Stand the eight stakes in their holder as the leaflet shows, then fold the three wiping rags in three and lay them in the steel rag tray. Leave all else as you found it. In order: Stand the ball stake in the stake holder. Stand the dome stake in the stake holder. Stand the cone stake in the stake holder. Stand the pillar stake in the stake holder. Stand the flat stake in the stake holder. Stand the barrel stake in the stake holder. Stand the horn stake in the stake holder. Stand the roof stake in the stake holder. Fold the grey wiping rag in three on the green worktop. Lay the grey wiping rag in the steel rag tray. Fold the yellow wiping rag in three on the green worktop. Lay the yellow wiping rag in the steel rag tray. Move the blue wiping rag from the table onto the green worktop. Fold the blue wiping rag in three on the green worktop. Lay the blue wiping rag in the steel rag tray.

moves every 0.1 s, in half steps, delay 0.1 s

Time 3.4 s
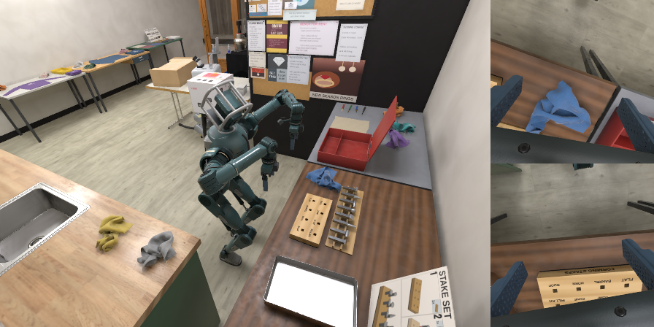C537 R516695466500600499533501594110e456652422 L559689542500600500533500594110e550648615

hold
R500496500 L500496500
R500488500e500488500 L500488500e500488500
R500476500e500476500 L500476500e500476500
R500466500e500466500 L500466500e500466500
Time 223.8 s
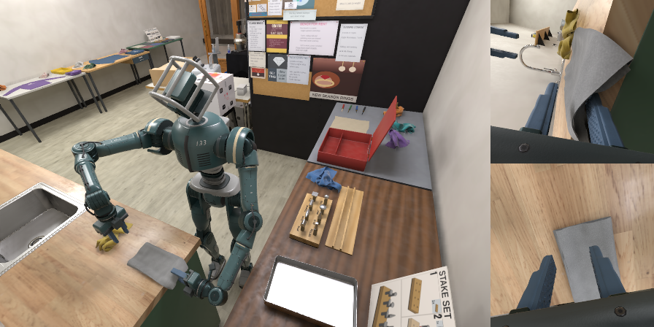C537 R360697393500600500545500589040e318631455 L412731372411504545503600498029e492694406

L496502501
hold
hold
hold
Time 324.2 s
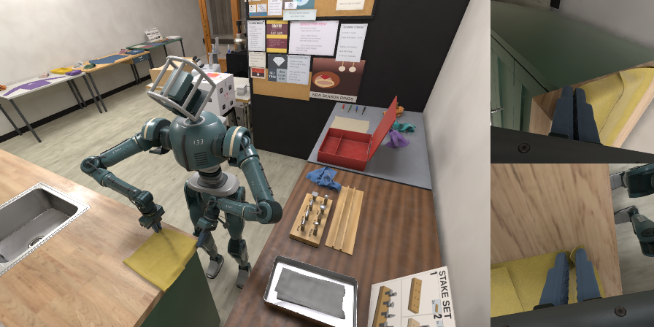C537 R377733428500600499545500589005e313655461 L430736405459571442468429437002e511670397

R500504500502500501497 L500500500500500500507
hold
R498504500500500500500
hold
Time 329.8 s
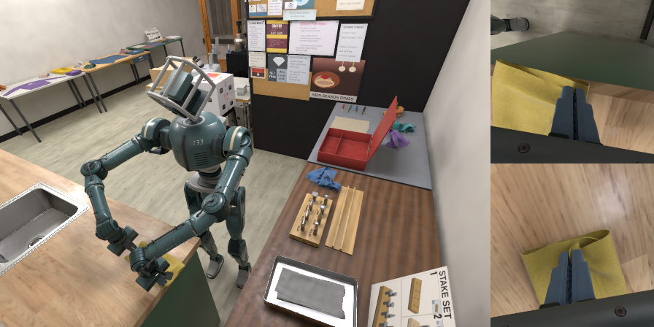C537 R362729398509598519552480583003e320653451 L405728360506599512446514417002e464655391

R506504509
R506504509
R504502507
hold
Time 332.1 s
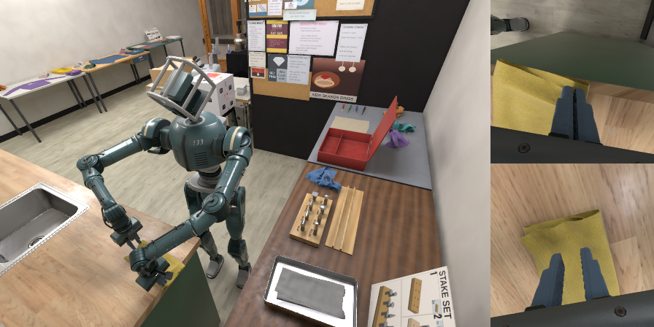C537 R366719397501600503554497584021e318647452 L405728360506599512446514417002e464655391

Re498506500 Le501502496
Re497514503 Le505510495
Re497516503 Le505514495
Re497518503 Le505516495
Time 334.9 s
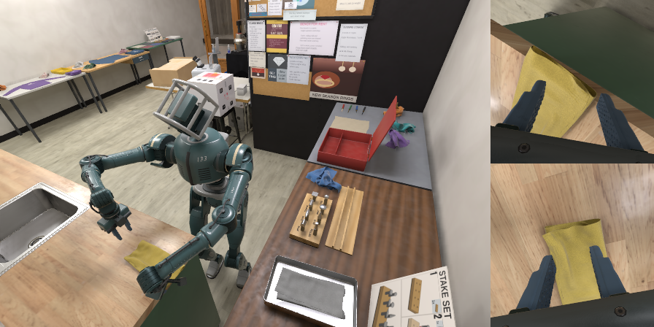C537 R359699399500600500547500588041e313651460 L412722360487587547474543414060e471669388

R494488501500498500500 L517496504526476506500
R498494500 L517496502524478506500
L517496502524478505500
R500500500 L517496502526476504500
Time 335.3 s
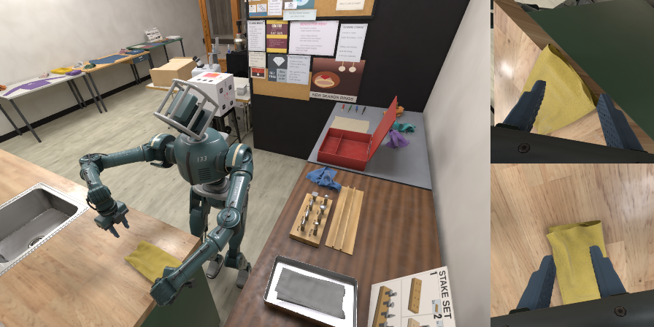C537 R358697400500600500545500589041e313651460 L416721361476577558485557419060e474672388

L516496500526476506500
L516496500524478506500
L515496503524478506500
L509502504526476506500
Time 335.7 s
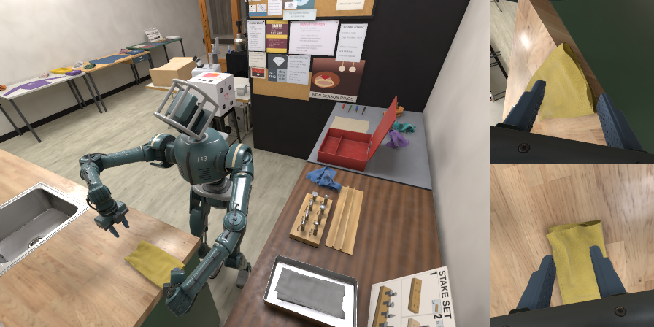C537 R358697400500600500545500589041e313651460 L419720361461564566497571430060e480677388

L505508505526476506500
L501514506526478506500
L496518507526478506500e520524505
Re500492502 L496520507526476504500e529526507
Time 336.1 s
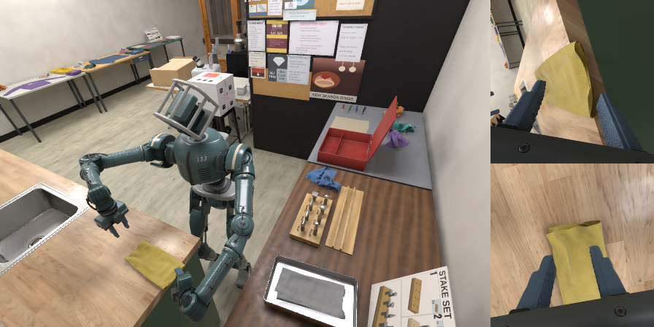C537 R358697400500600500545500589041e313651460 L421722362446548569504583445060e485683389

L498518507524478505500
L498518507524478506500
L496520507524476506500
L496518507524478505500
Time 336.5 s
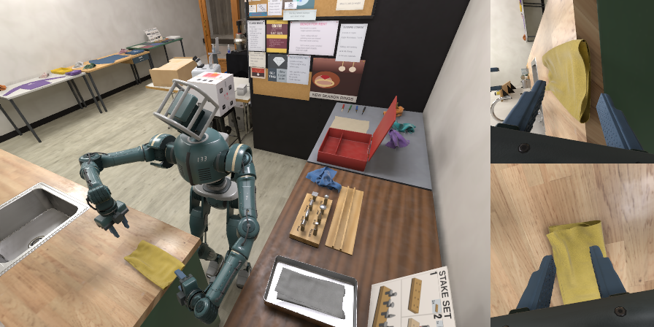C537 R358697400500600500545500589041e313650461 L420726363433533566508593463060e491689391

L497516505522480505500e521540520
L497514503520482505500e518542522
L497514503517484504500e515538521
L499512502515486504500e513530519
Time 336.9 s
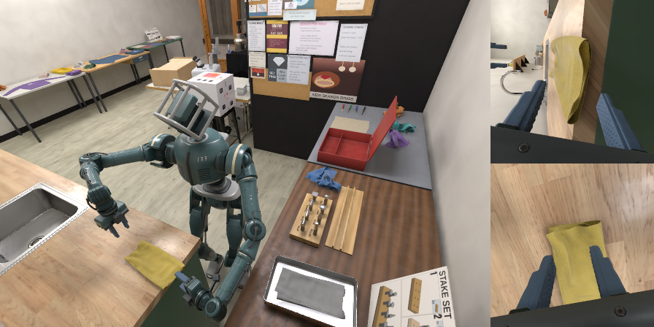C537 R358697400500600500545500589041e313650461 L419730365422519559509598481060e496698396

L499510502513488503500e513524518
L499508502511490503500e510520514
L499508502509492502500e507518513
L500506500506494501500
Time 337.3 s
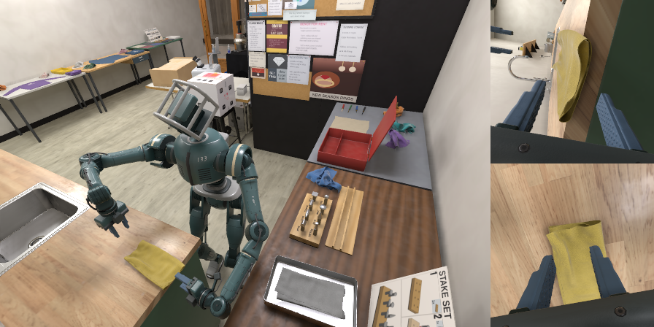C537 R358697400500600500545500589041e313650461 L419732365416511553508599492060e499704399

L500502500504496501500
L500502500
hold
hold
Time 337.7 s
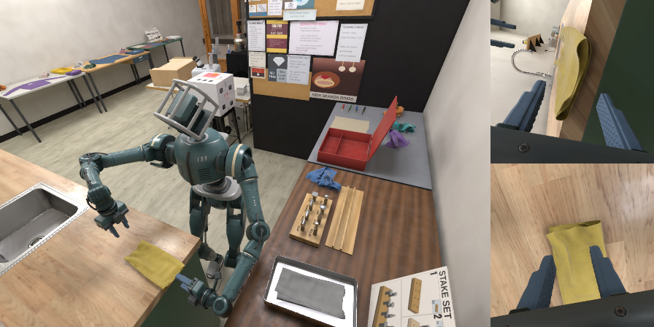C537 R358697400500600500545500589041e313650461 L419733365414509550508600496060e499706401

hold
L495500503502500501500
L489500507
L484500510500500502500e495516512
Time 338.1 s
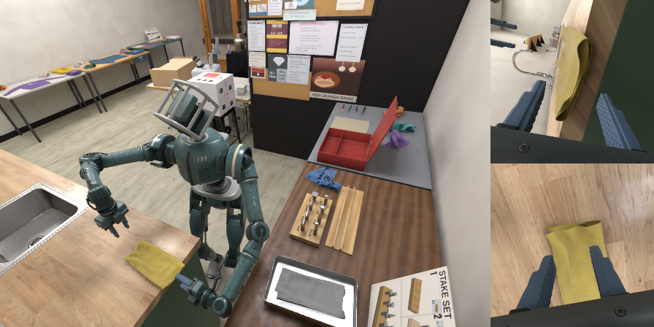C537 R358697400500600500545500589041e313650461 L417733366414508550507600497060e499706401

L481500513500500502500
L479502513502500501500
L478502512501500504500
L479500513
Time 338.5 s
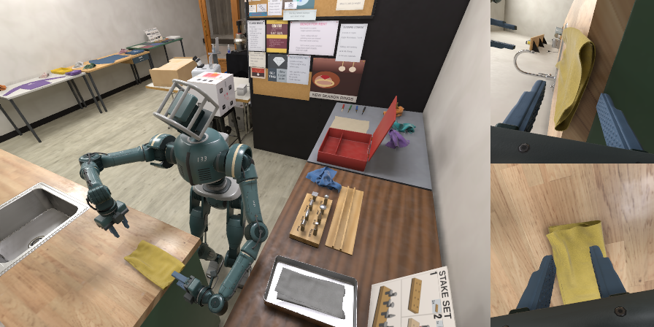C537 R358697400500600500545500589041e313650461 L413733368414506550505600497060e498709402

L481498513
L486496510
L491496506
L494498501
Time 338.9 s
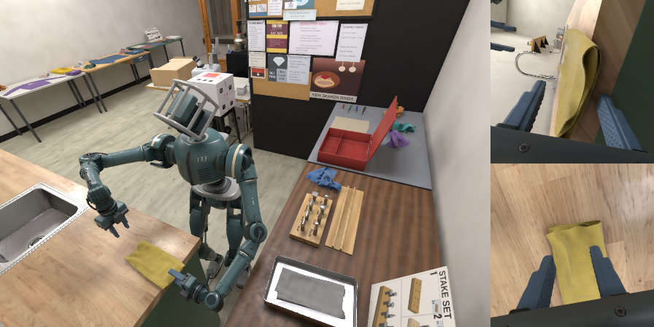C537 R358697400500600500545500589041e313650461 L409733371414505550504600497060e497710403

hold
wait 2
L500500500502500500460
L500500500502500500460
L500500500500500500460
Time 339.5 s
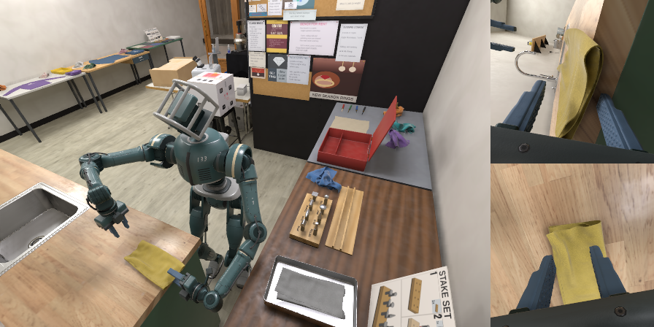C537 R358697400500600500545500589041e313650461 L409733371414505550505600498055e496710403

L500500500500500500460
L502500500500500500460
L502500500500500500467
L500500500
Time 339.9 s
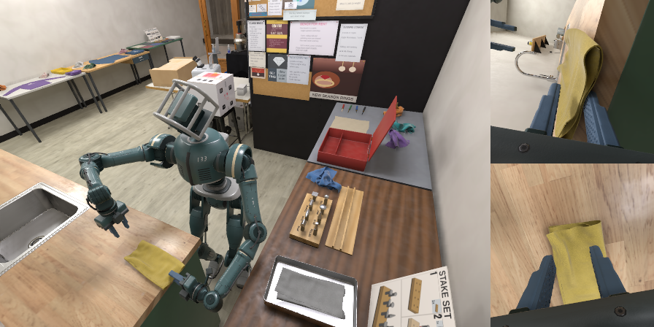C537 R358697400500600500545500589041e313650461 L409733371414505550505600498023e496710403

hold
hold
hold
hold
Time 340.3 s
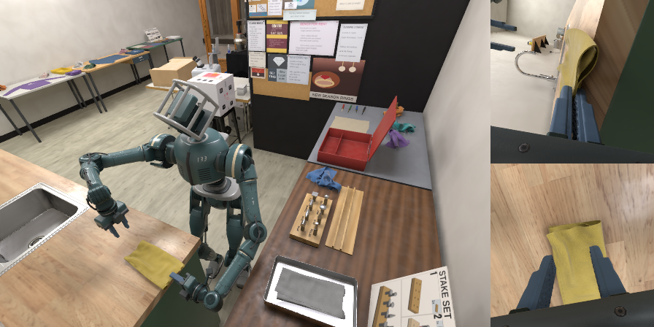C537 R358697400500600500545500589041e313650461 L409733371414505550505600498003e496710403

hold
L500494500498500499500
L500488502497500495500
L499482502494500491500
L499478502493500487500
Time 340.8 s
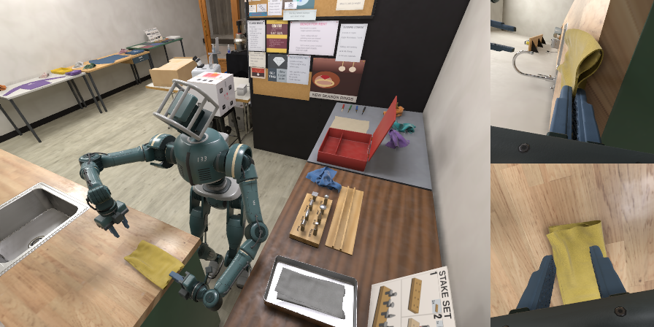C537 R358697400500600500545500589041e313650461 L409730371414510550508600495003e499709403

L499474502490500484500
L499468502489498482500
L499462502489500480500
L500460502486500477500
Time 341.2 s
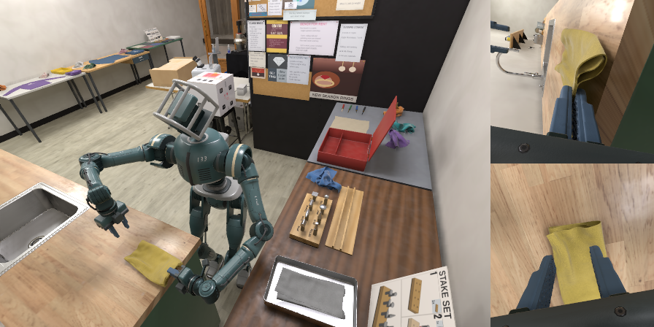C537 R358697400500600500545500589041e313650461 L409725371416523549520597489003e503705401

L500458502486500477500e521450478
L499458504486500477500
L499458502486500477500
L500458502486500477500
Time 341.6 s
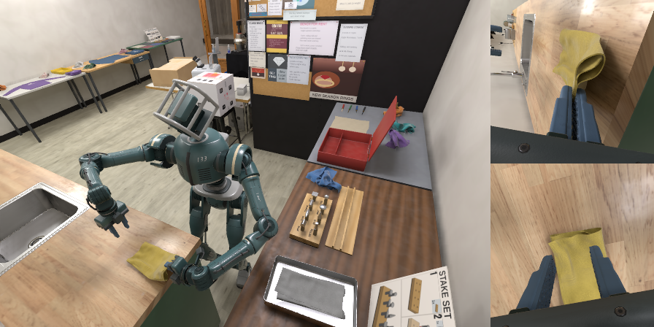C537 R358697400500600500545500589041e313650461 L408715372422543545538590479003e508695397

L501460504486502475500
L501458504486502475500
L499458504486500477500
L501458504486500477500
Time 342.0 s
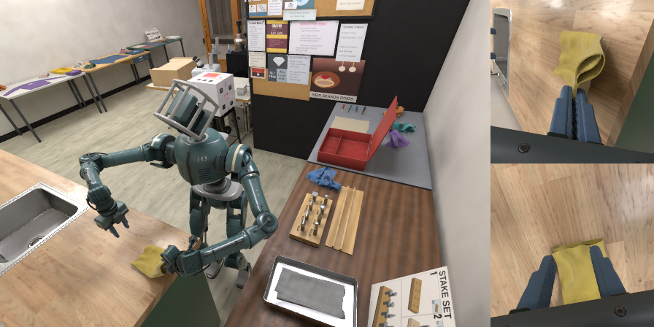C537 R358697400500600500545500589041e313650461 L408705372432562540554579470003e507684393

L501458506486500477500
L501456504486500477500
L501458504486502477500
L503458503486500477500
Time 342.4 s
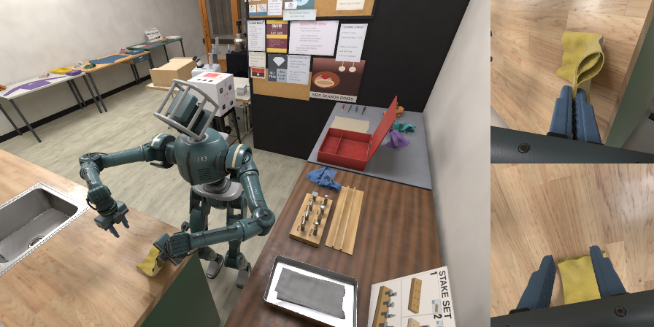C537 R358697400500600500545500589041e313650461 L409695373447578531568562461003e503671389

L505456503486500477500
Re500500500 L507454502484500475500e476442494
L511454503484500475500e477442497
L515454503486500477500e477448499
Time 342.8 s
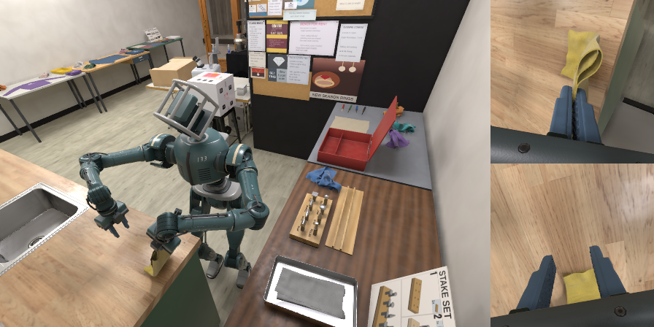C537 R358697400500600500545500589041e313650460 L410686374460589523577546456003e499662388

L519452502488500476500e480448503
L521450501486500477500
L523452503486500477500
L527456502486500477500
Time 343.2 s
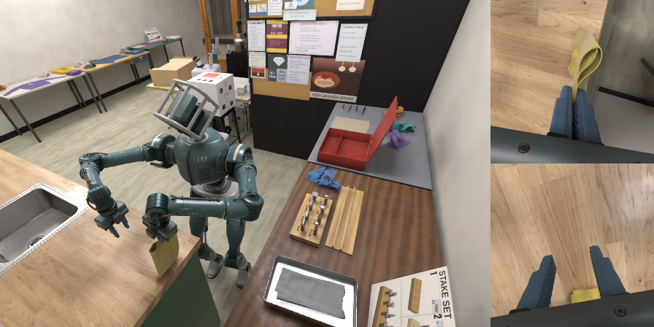C537 R358697400500600500545500589041e313650460 L415673374479597512584524452003e493648388

L535462500489500480500e503454512
L545472499492498483500e522452515
L555484499493496487500e539458517
L564492499496494491500e551474516
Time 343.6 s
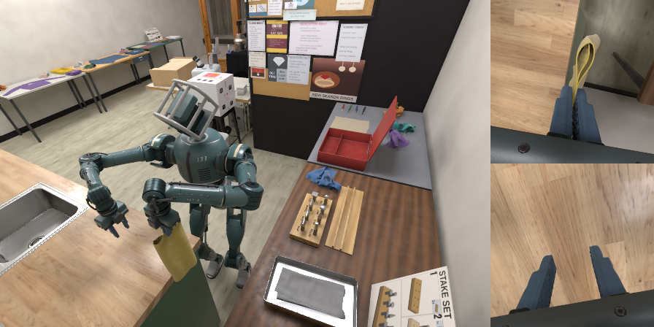C537 R358697400500600500545500589041e313650460 L423667375491599505587511452003e494640390

L569498497499494494500e557492513
L571502497499494494500e562496516
L571504497499492494500e561488522
L571502497499492494500e559494523
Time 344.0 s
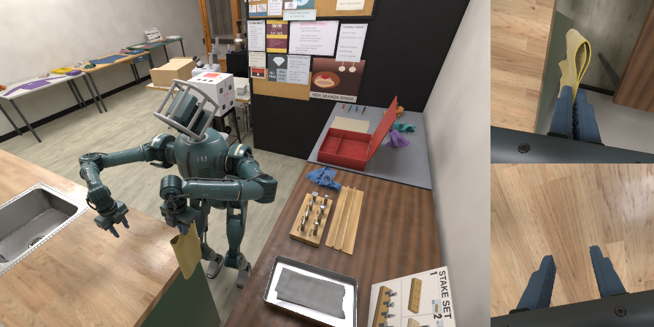C537 R358697400500600500545500589041e313650461 L438667374495600503590506456003e507637394

L573502497497494495500
L573504497497494495500
L573502497499492494500e554498528
L573502497499492494500e553494532
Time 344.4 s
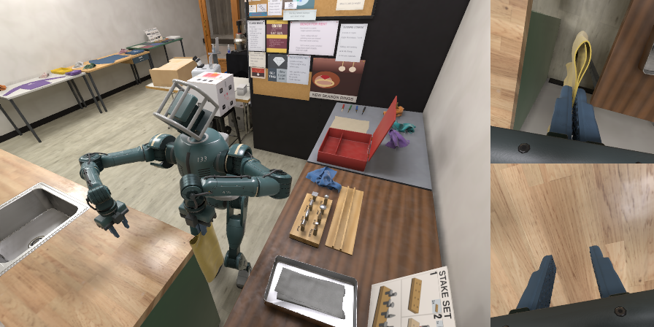C537 R358697400500600500545500589041e313650461 L455668374499600501592501461003e520638399

L571502497499494494500e550504529
L571502495499494494500
L572504493497496495500
L572504493497498495500
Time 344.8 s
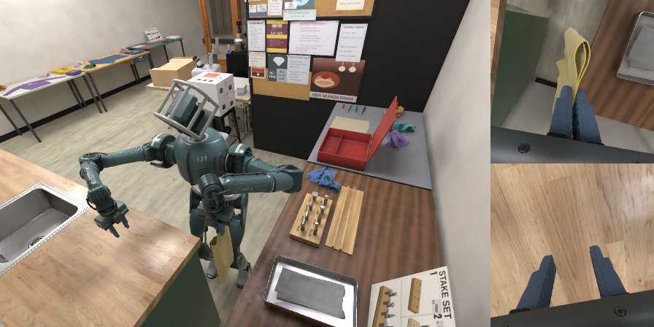C537 R358697400500600500545500589041e313650461 L471668373502600499594497466003e531638406

L572504493499498494500
L570504491499500494500
L566506490
L564504491499500496500
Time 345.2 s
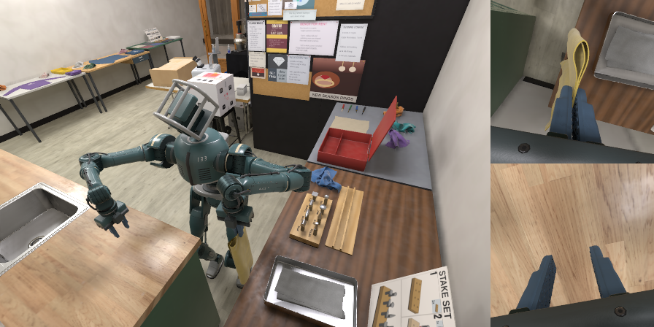C537 R358697400500600500545500589041e313650461 L489669372506600498594494466003e541644413

L560504492499500494500e527506528
L556504493e526500531
L552504494497500497500e523504527
L550504494497498497500e521504526
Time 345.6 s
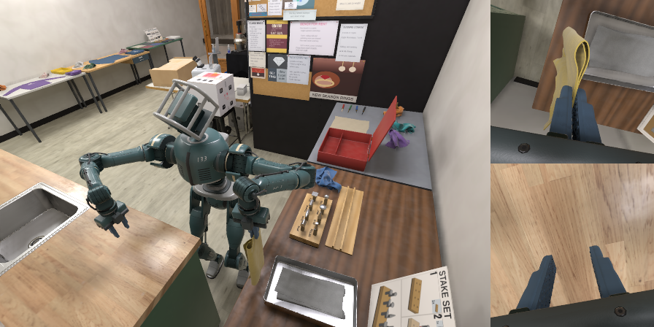C537 R358697400500600500545500589041e313650461 L500670370508600497594491466003e546645418

L544504493499498496500e515500521
L540502494499500496500e513502518
L538502495e512504516
L534502496500500498500e509504512
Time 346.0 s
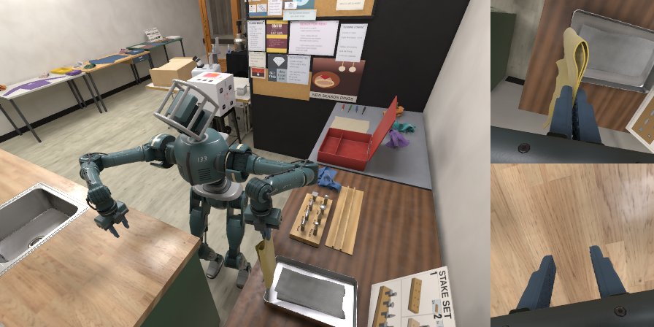C537 R358697400500600500545500589041e313650461 L510671369511599496594489467003e549646423

L530502495499500496500e509504512
L526502496e507502511
L520500497e506502509
L518500498e506502509
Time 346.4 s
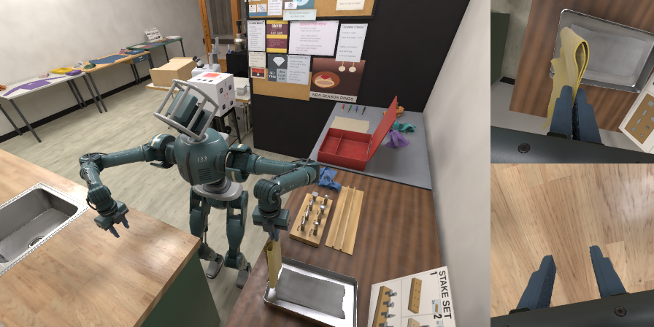C537 R358697400500600500545500589041e313650461 L516672369512599496593487466003e551647425

L514500499498500499500
L510500498
L504500499
hold
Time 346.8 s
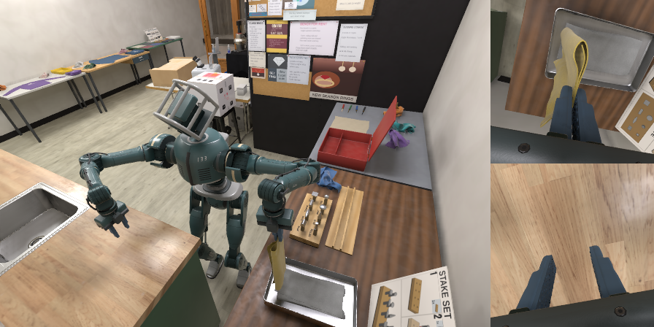C537 R358697400500600500545500589041e313650460 L519672368513599495593486467003e552647427

L500500500
hold
hold
hold
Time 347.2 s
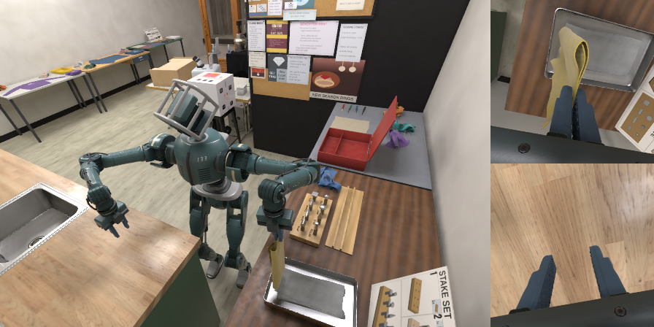C537 R358697400500600500545500589041e313650460 L519672368513599495593486467003e552648427

hold
hold
hold
hold
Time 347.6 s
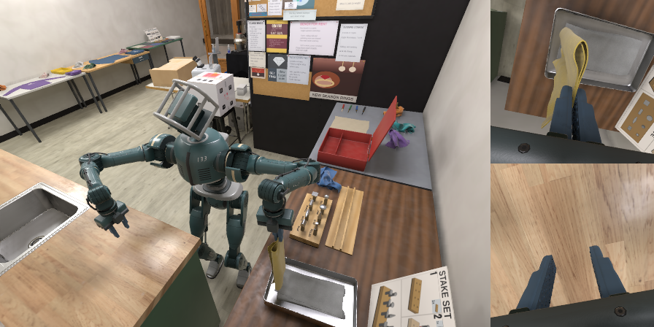C537 R358697400500600500545500589041e313650461 L519672368513599495593486467003e552648427

hold
hold
hold
hold
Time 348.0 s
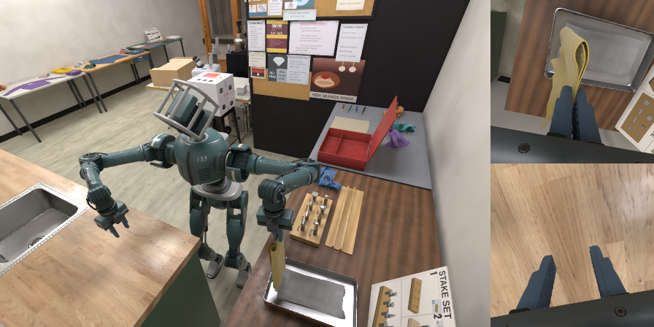C537 R358697400500600500545500589041e313650461 L519672368513599495593486467003e552648427

hold
hold
hold
hold
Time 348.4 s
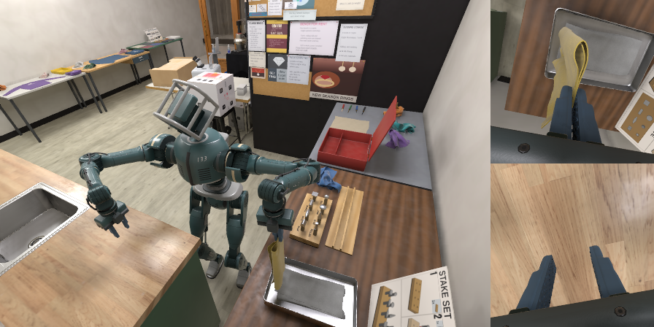C537 R358697400500600500545500589041e313650461 L519672368513599495593486467003e552647427

hold
hold
hold
hold
